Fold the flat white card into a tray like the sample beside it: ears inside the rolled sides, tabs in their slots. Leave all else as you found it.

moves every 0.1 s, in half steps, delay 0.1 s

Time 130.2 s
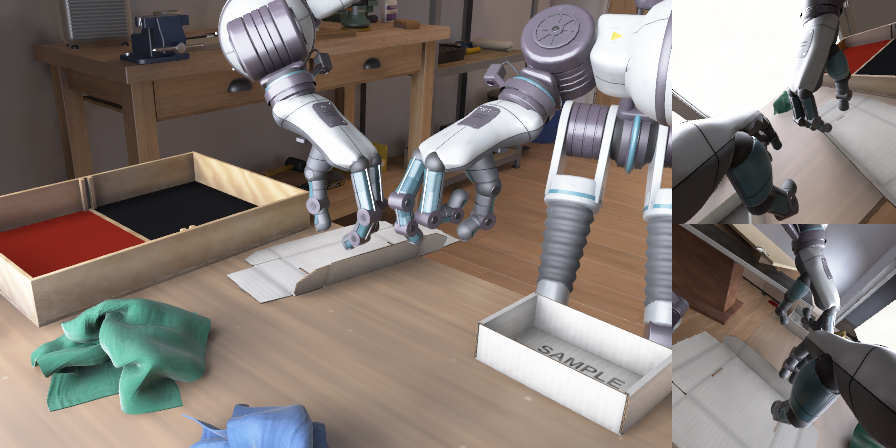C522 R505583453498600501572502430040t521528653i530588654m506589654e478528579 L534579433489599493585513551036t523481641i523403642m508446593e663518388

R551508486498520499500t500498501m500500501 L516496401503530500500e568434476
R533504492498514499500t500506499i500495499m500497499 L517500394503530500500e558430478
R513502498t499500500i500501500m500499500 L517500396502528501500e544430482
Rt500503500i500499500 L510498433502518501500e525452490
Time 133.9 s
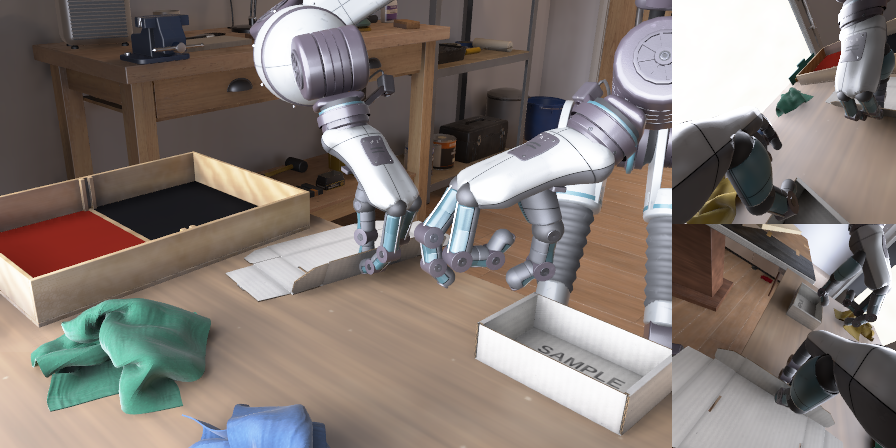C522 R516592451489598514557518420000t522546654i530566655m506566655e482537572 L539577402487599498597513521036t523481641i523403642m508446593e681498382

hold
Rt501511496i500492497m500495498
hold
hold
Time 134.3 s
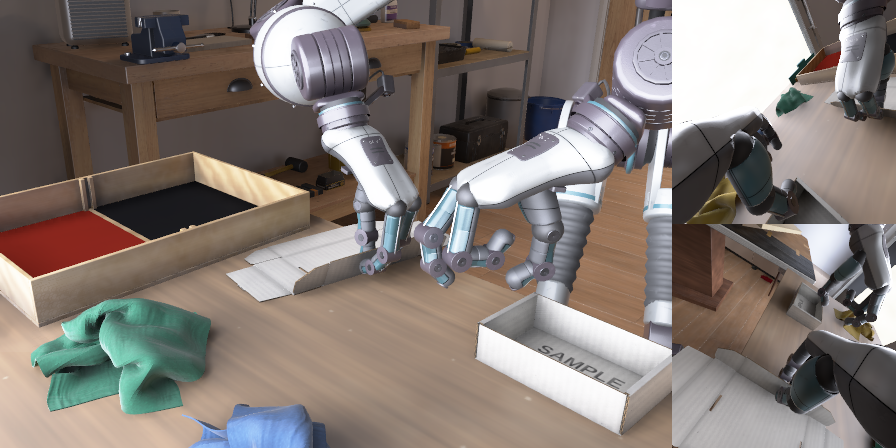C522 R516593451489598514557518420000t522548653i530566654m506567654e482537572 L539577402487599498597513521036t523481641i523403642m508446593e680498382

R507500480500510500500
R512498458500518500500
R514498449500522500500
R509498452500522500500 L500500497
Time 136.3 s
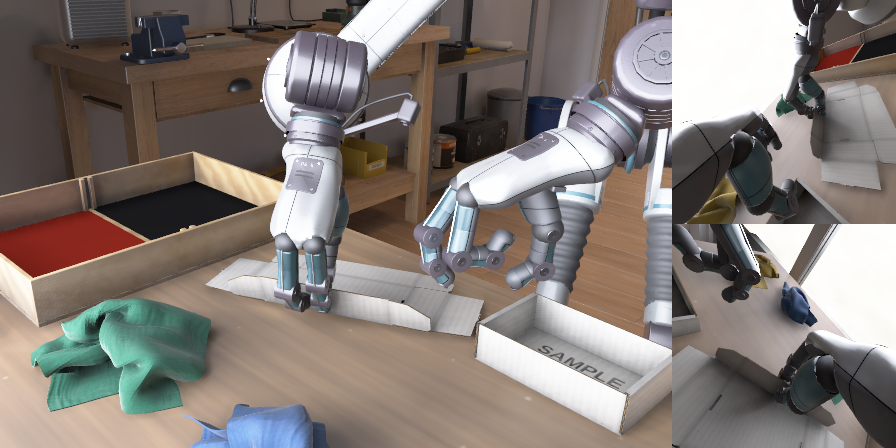C522 R497592422506599516463517409000t522548653i530566654m505566654e495560549 L539577402487599498597513521036t523481641i523403642m508446593e680498381

R457498479500530503500
R456500481499530502500
R456498481499530502500
R460500482499528502500
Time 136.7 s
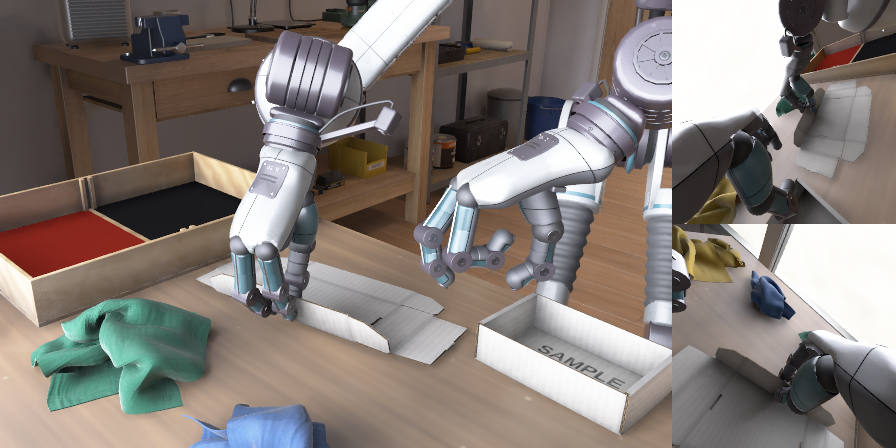C522 R488592418510599514444517419000t522548653i530566654m505566654e497562543 L539577402487599498597513521036t523481641i523403642m508446593e680498381

R476500488499518502500
R491502495
hold
hold
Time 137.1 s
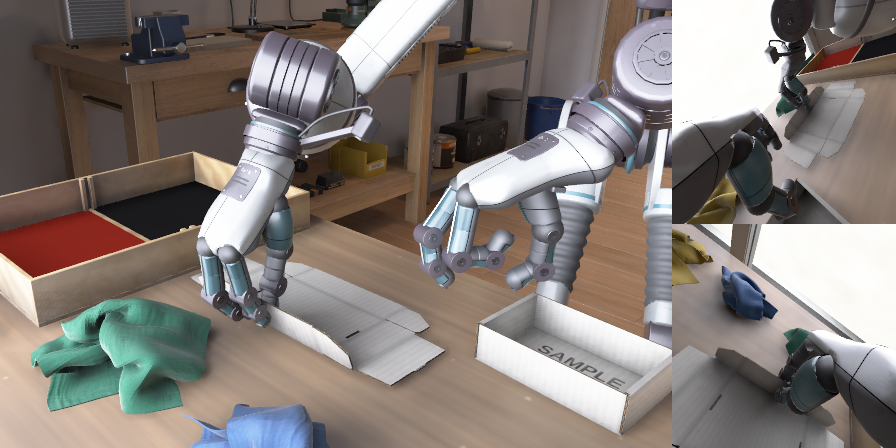C522 R483592415511599512433517428000t522548653i530566654m505566654e498563539 L539577402487599498597513521036t523481641i523403642m508446593e680498381

hold
hold
R503502500502496501500t501518494i499488495m501494497
R507502501500494500500t503527489i498482492m501491495
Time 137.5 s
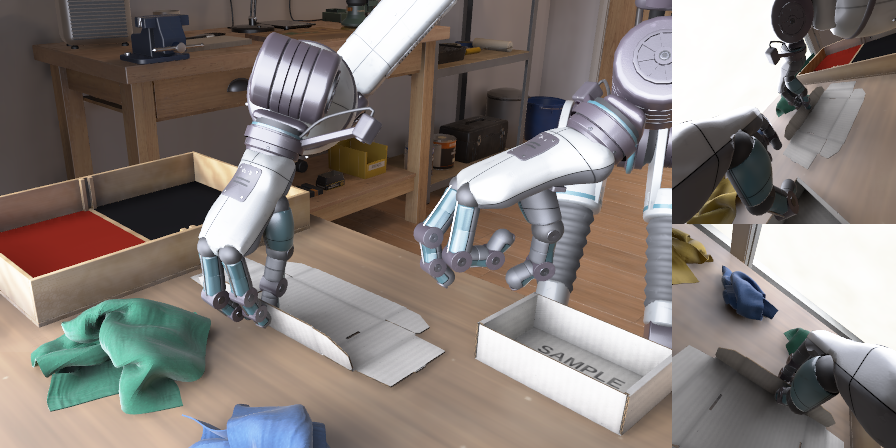C522 R483592415511599512433516427000t522548653i530566654m505566654e498563539 L539577402487599498597513521036t523481641i523403642m508446593e680498381

R507502501500496500500t503528489
R506502502500496500500t502521492i500486494m501493496
R504502501t501507498i502494498m500498499
Rt501499500i502500500m500501500
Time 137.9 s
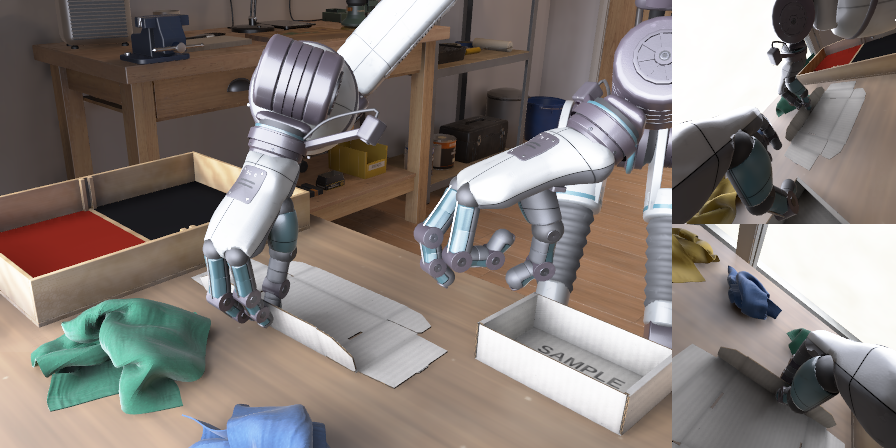C522 R484592415510599513435516426000t521549653i527566654m506565654e498563540 L539577402487599498597513521036t523481641i523403642m508446593e680498381

Rt500499500i501501500
Rt500499500i501501500m500501500
Rt500499500i501501500m500501500
Rt500497500i500503500m500503500
Rt500493500i500509500m500508500
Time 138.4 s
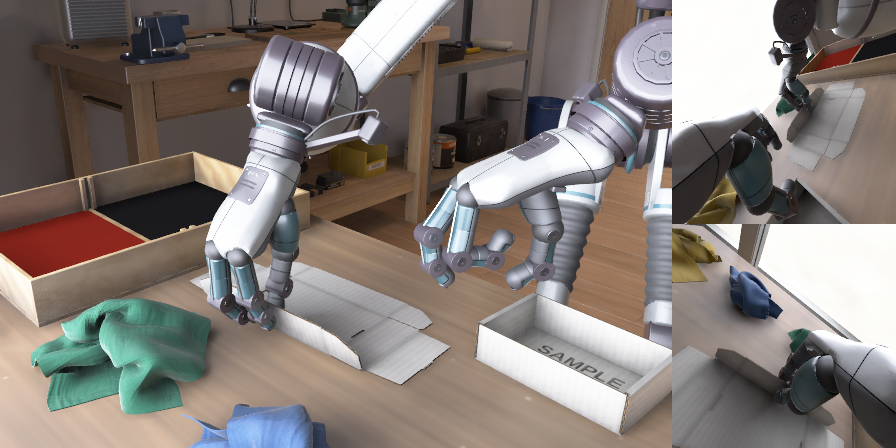C522 R484593415510599513436516425001t522546653i530568655m506568654e498563540 L539577402487599498597513521036t523481641i523403642m508446593e680498381

Rt500490500i500511500m500511500
Ri500509500m500510500
hold
hold
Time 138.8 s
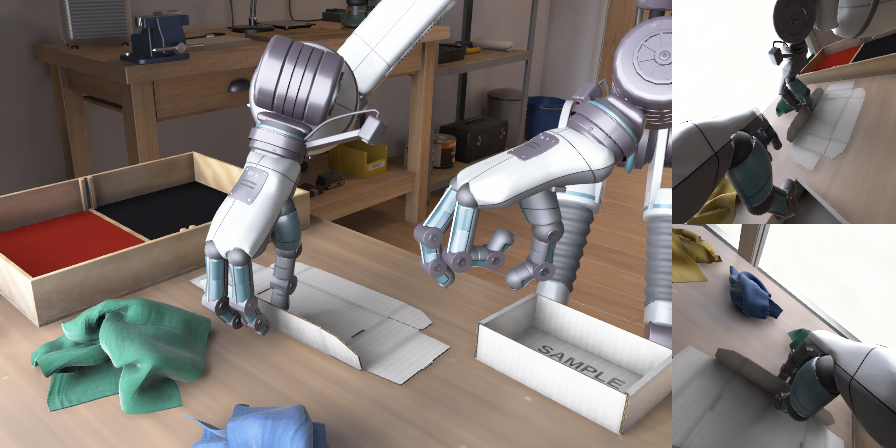C522 R484593415510599513436516425020t521537653i530578654m506578654e498563540 L539577402487599498597513521036t523481641i523403642m508446593e680498381

hold
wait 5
R500496500t500499500i499502500m500501500
R500480500
R500464500t500498500i500502500m500502500
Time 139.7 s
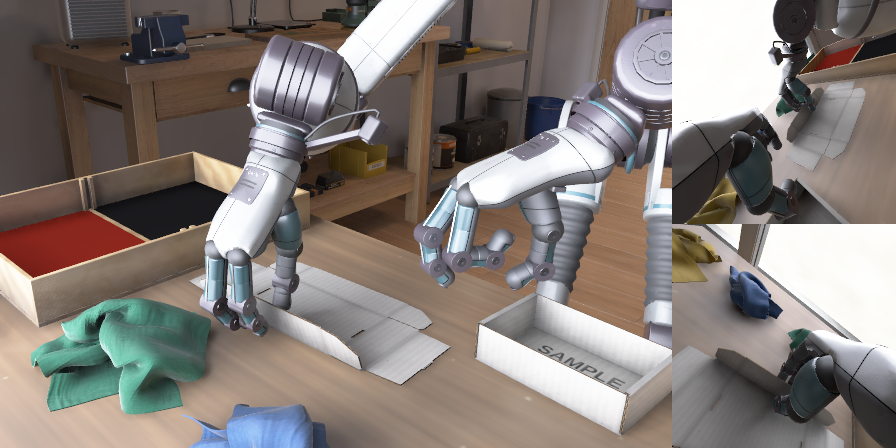C522 R484592415510599513436516425024t522536653i530580654m506580654e498563540 L539577402487599498597513521036t523481641i523403642m508446593e680498381

R501460498
R502468501t500498500i500502500m500502500
R499478510496502505500t500497500i500503500m500503500
R499484520491502508500t500498500i500502500m500502500
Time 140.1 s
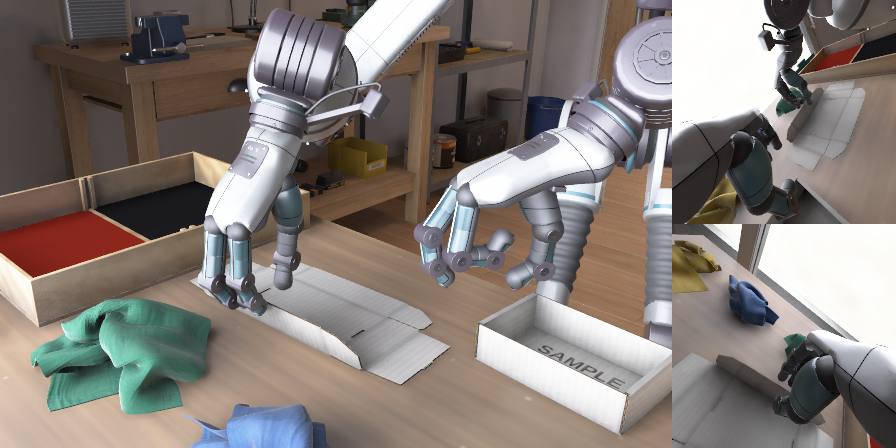C522 R485585415510599513436516425028t521534653i530582654m506582654e497561538 L539577402487599498597513521036t523481641i523403642m508446593e680498381

R499490536489502509500t500495500i500504500m500504500
R497492550488502511500t500498500i500502500m500501500
R496494563488502511500t500495500i500505500m500504500
R495496567489494509500t500499500i500502500m500501500
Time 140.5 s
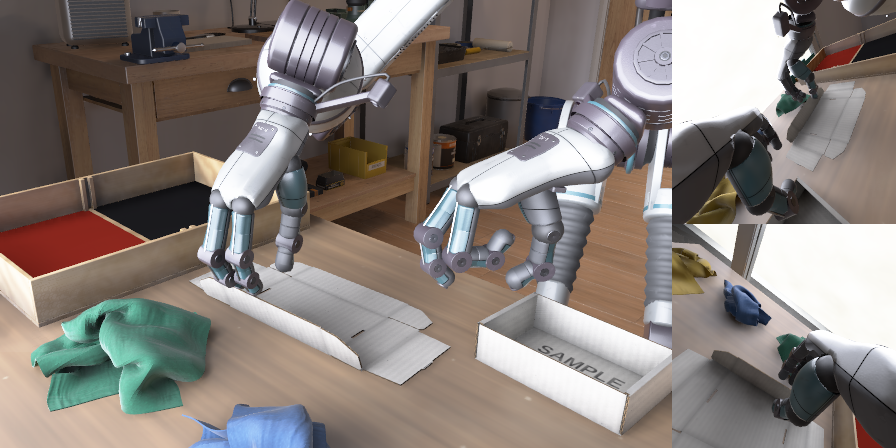C522 R484583422503600505434506425036t521530653i530586654m506586654e497561549 L539577402487599498597513521036t523481641i523403642m508446593e680498381

R496500544493456505500t500495500i500504500m500505500
R497502516500418500500t500493500i500506500m500507500 L498500506
R496500502501406498500t500490500i500509500m500510500 L484506528500492500500
R496500499501408498500t500491500i500509500m500508500e436414519 L470512551500484500500
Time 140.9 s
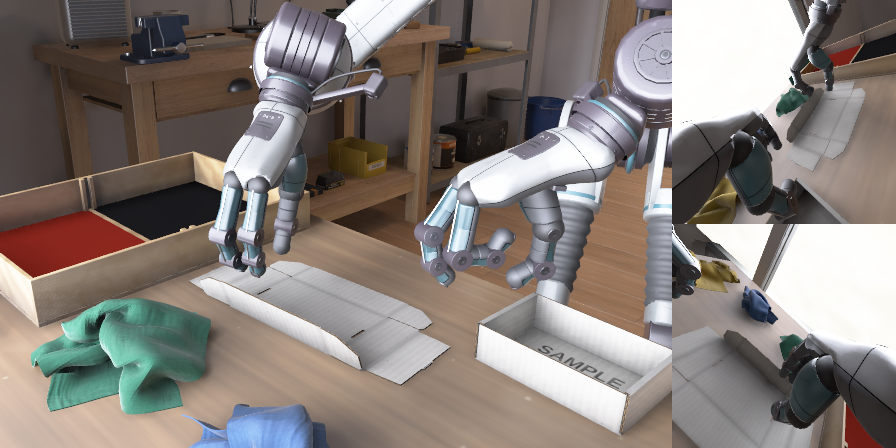C522 R483582431498600500451499413042t521527653i530589654m506589654e491551567 L539577402487599498597513521036t523481641i523403642m508446593e680498382

R497500497500412497500m500505500 L464514564500482500500
R497498497501414496500e450434478 L465512562497482500500
R496498499501414496500 L466512558497482500500
R496498499501414498500 L467516554500482500500e445542519
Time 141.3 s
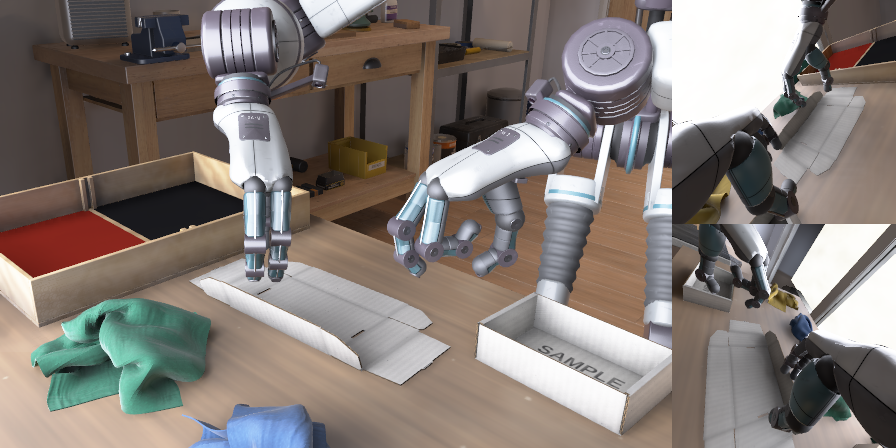C522 R483582431498600500516501401061t521517653i530599654m506599654e479535568 L533579412487599497594513531036t523481641i523403642m508446593e671509384

R497502500501414498500 L467518548500482500500e443540520
R493506515503436497500 L467518542500480500500e444542523
R484516537504470498500 L465522541500480500500e441544526
R483526541 L468524538497482500500e444540526
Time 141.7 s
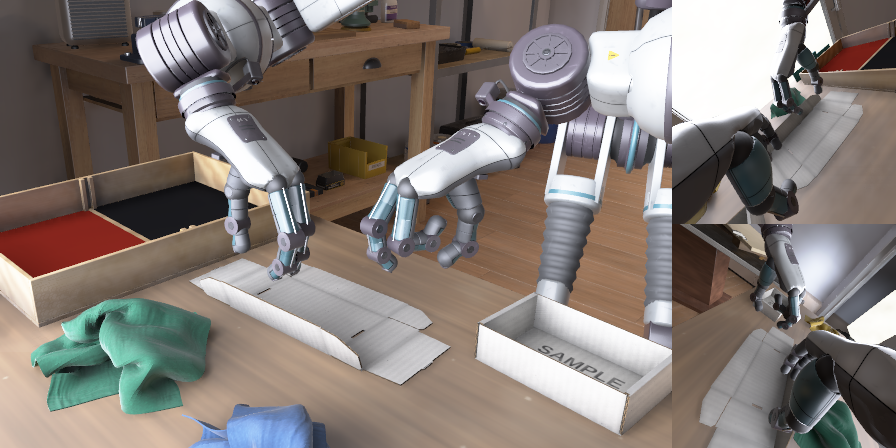C522 R482583432498600499572501431062t521517653i530599654m506599654e475532558 L525583424488599495588513545036t523481641i523403642m508446593e660518389

R489530528502500501500 L467524535497486500500e448534527
R495534509 L468528528500488500500e454532526
R497538500502500501500 L469530521500490500500e458530527
R500532497 L471534515500490500500e464530527
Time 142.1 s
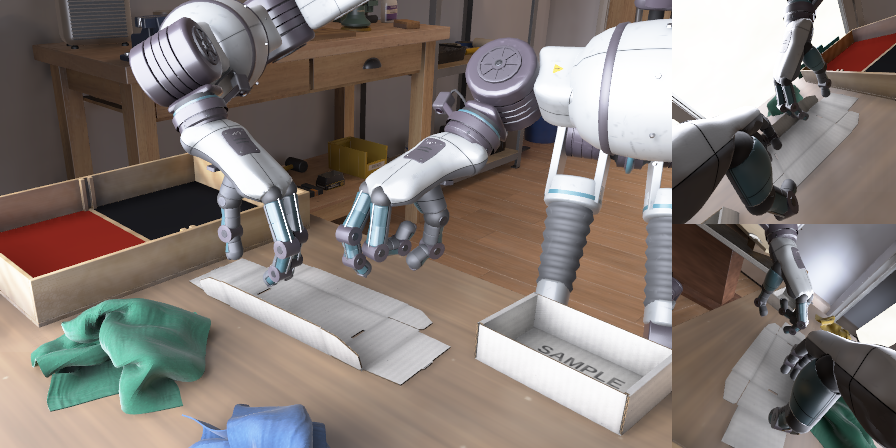C522 R479589439498600500574502433062t521517653i530599654m506599654e475532562 L518588431489599493582513555036t523481641i523403642m508446593e648526394

L474532512497488500500e465526525
R502502501 L481522510499492502500
L493510505
R500500500
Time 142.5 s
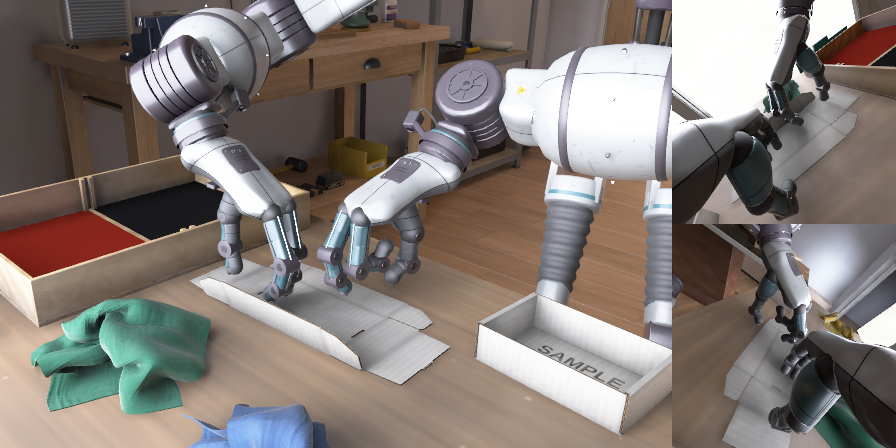C522 R479593438497600501575503433062t521517653i530599654m506599654e476533562 L513595434490599492578513561036t523481641i523403642m508446593e641531399

L501500498500500500500
hold
R496508499 L499506502
R493518499500498500500 L499514502500498500500
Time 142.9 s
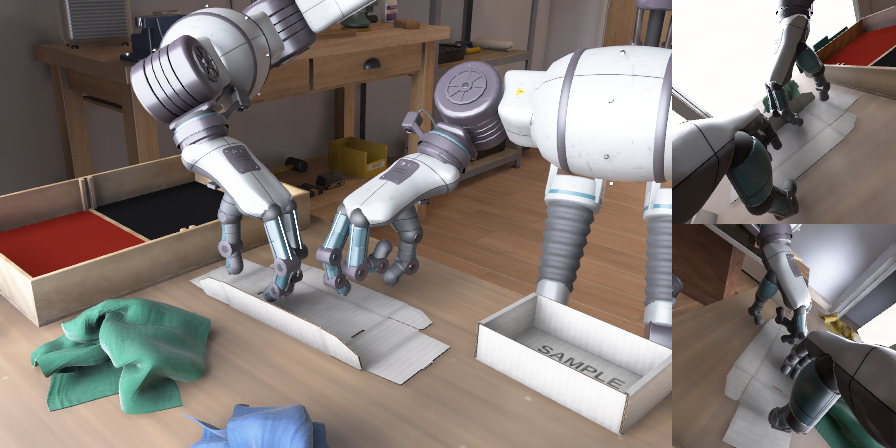C522 R479593438497600501575503433062t521517653i530599654m506599654e476533562 L513595434489599492578513561036t523481641i523403642m508446593e641531399

R493522499500496500500 L497520503
R496524499 L496520502500498500500
R497530500 L497516500
R496536502i499500501 L498514499
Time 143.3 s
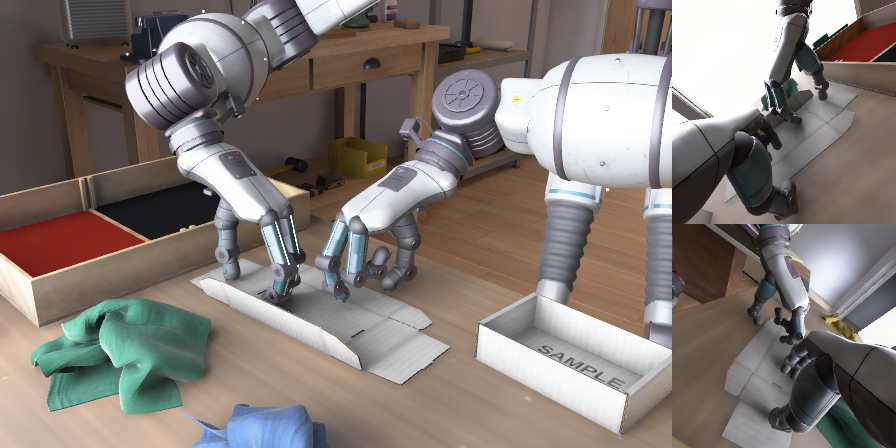C522 R479595438498600500576502435062t521517653i531599654m506599654e477535560 L512597435489599492578513562036t523480640i523403642m508446593e641533401

R496538502 Lt501502502
Ri499501501
L495512496
Rm500501501 Lt502504502
Rt501501501 Lt502505503
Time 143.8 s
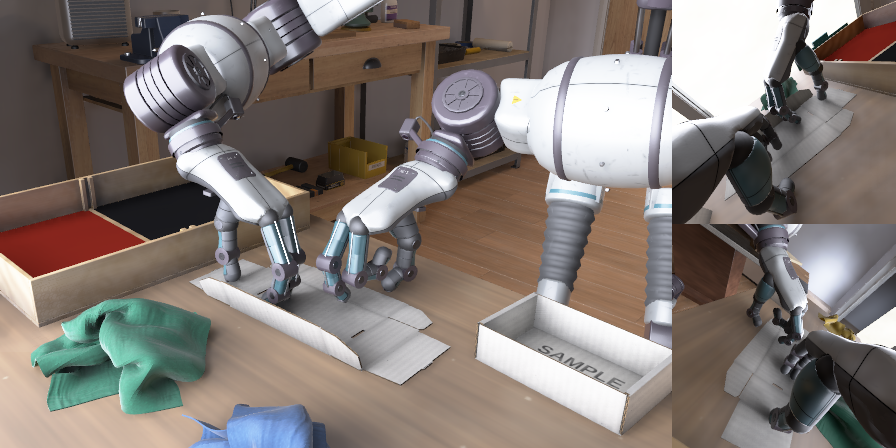C522 R479595438500600499576500435062t521516653i530598654m506599654e477535560 L512598435490599492577513562034t522478640i523403642m508446593e641534401

Ri499502502m500502501 L491510492
L486506488
L485506484t503505502
Ri499503501 L483508483e494494498
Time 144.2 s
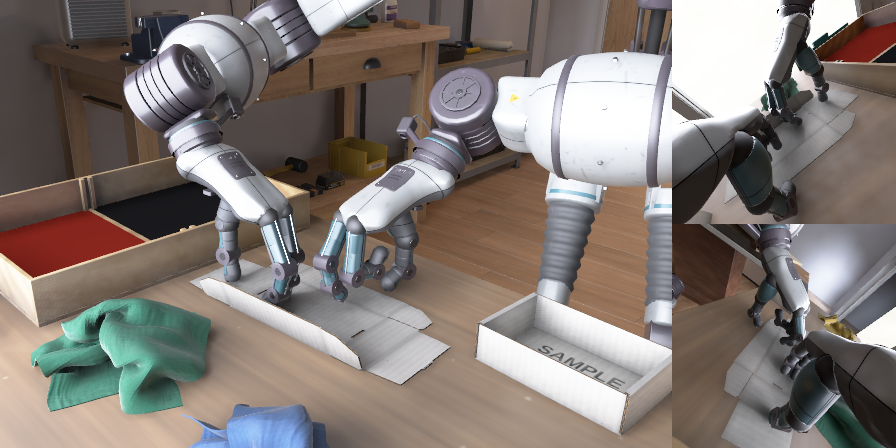C522 R479595438500600499576499435061t521517654i530598655m506599655e477535560 L511597434490599492577512562038t522483641i523403642m508446593e640533401

L486510486
Rt502500500 L491508489t502499501
L494504492
L494500495t501498500
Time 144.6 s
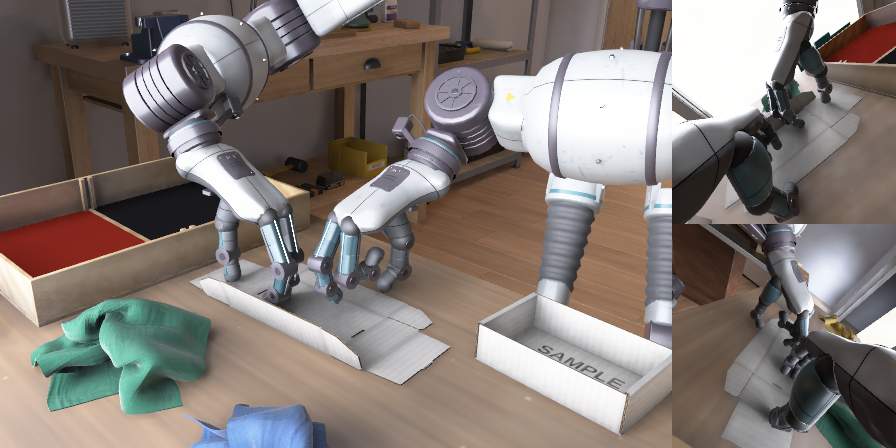C522 R479595438500600499576499435061t521517654i530598655m506600655e477535560 L510597433490599492577512562039t524484642i523403642m508446593e639532400

Ri499504500 L494496495t500498499
L494492495t499498499
Rt502499499i498504500m500500499 L492488494t498498499
L492488494
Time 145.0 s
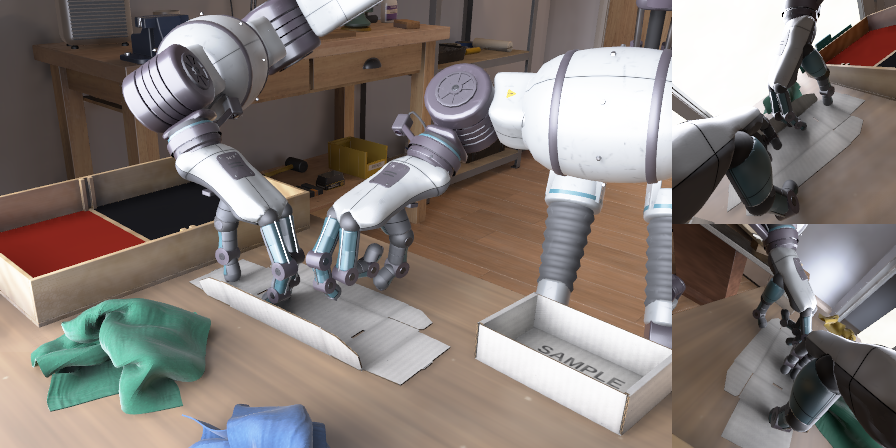C522 R479595438500600499576500435062t521517653i530599654m506600655e477535560 L510595432489599492577513562037t524482642i523403642m508446593e639532400

L491488492496500505500
Rt502500500 L492486491492500509500
Rt502500501 L494486492486500517500e513504498
L497484492479500524500e518510500
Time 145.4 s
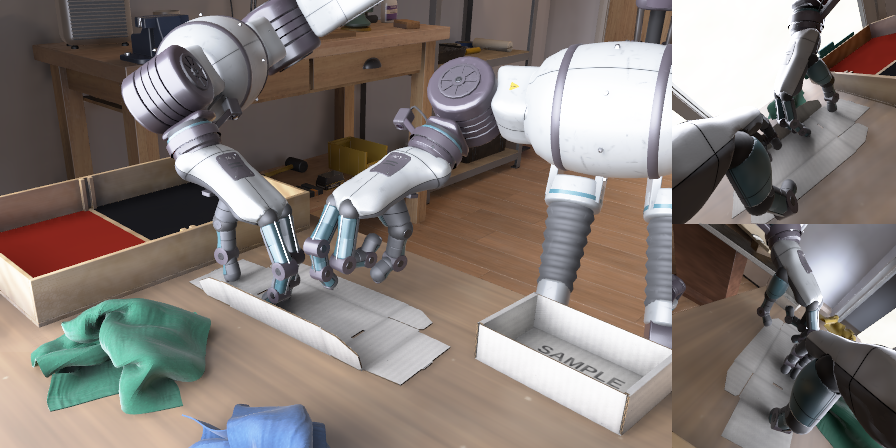C522 R479595438501600499576499435062t521517652i530599654m506600654e477535560 L509592431486598489577518562036t523481641i523403642m508446593e640531400

L495486493477500527500e525520505
R497538500 L495488493477500530500e523526509
L505492507481500526500
Ri498504502 L519496521487500518500
